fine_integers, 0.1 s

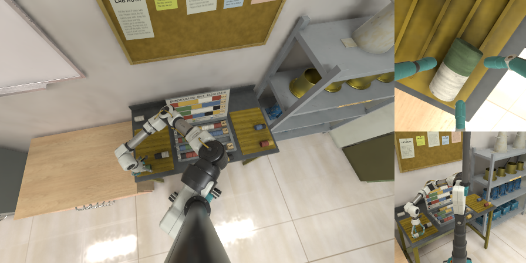R 423 36 41, 0 0 -100, -71 71 0, 74, tips 0 -43 199, 37 22 199, -37 22 199. Base. Head -57 68. Camera 8 -53 1182, 20 -31 -93, -84 -55 0
42301,3577,4091,-12045,29009,-16,7356,0,-4323,19912,3736,2159,19932,-3728,2173,19905,0,0,0,-9920,11852

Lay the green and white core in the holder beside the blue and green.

42293,3658,2697,-12044,28979,-4,7406,0,-4346,19914,3763,2187,19936,-3755,2201,19909,11,8,-1,-9911,11851
